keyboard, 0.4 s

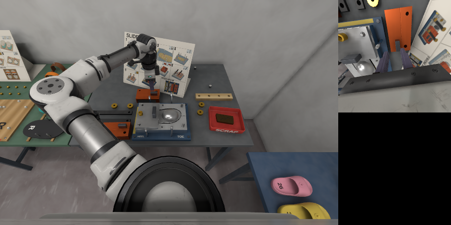R -92 505 540, 0 100 0, -11 0 99, 32. Base. Head 0 54. Camera 610, 0 81 58, 100 0 0

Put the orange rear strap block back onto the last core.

> a1 f17 w9 e5
